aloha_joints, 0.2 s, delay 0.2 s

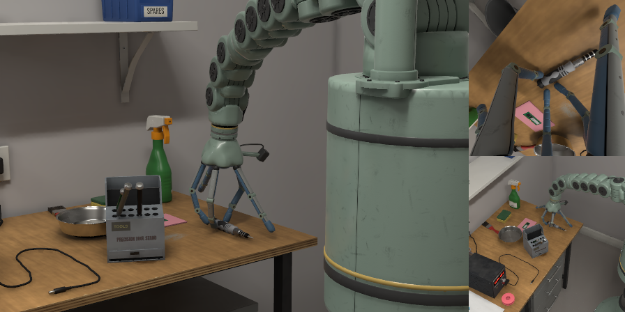R joints 1 34 7 3 5 19 -105, 669 -119 21, 13 -1 -99, 3 100 0, 32, tips 0 -22 192, 136 -44 168, 13 18 191, -13 18 191, -137 -45 167. Torso joints 257. Camera -700 899 494, 77 -60 -19, -62 -79 0
[0.024, 0.599, 0.115, 0.056, 0.093, 0.334, -1.835, 0.18, 0.000, -0.022, 0.192, 0.136, -0.044, 0.168, 0.013, 0.018, 0.191, -0.013, 0.018, 0.191, -0.137, -0.045, 0.167, 0.257]

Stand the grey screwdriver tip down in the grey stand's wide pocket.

[0.027, 0.610, 0.113, 0.046, 0.100, 0.334, -1.825, 0.18, 0.000, -0.023, 0.192, 0.138, -0.045, 0.165, 0.014, 0.018, 0.192, -0.013, 0.019, 0.191, -0.140, -0.046, 0.164, 0.257]
